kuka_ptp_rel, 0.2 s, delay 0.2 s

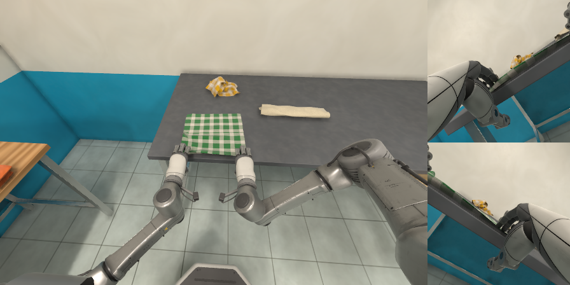R joints 60 34 -118 108 -29 -101 130, 572 -80 784, 70 -1 -71, 71 0 70, 71, tips 11 7 134, 25 94 135, 7 95 135, -12 94 132. L joints -2 21 -38 106 -61 -41 80, 572 147 782, 70 -1 -71, -71 0 -70, 72, tips 12 -9 134, 25 -96 135, 6 -98 135, -11 -95 131. Torso joints 691. Base. Head 3 48. Camera 133 4 1388, 67 4 -74, 5 -100 0

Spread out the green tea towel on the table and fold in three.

R: PTP_REL {A1 -1.63, A2 0.02, A3 1.08, A4 -0.77, A5 -2.60, A6 -0.41, A7 -0.95}
R: GRIP(57.5)
R: SET_thumb({thumb_x 0.4, thumb_y 2.6, thumb_z 0.0})
R: SET_index({index_x 0.0, index_y -2.2, index_z 0.0})
R: SET_middle({middle_x 0.0, middle_y -3.0, middle_z 0.0})
R: SET_ring({ring_x 0.0, ring_y -2.8, ring_z 0.0})
L: PTP_REL {A1 -0.70, A2 -0.03, A3 0.60, A4 -0.69, A5 -4.27, A6 1.15, A7 3.91}
L: GRIP(58.0)
L: SET_thumb({thumb_x 0.4, thumb_y -2.4, thumb_z 0.0})
L: SET_index({index_x 0.0, index_y 2.6, index_z -0.1})
L: SET_middle({middle_x 0.0, middle_y 2.6, middle_z 0.0})
L: SET_ring({ring_x 0.0, ring_y 2.5, ring_z 0.0})
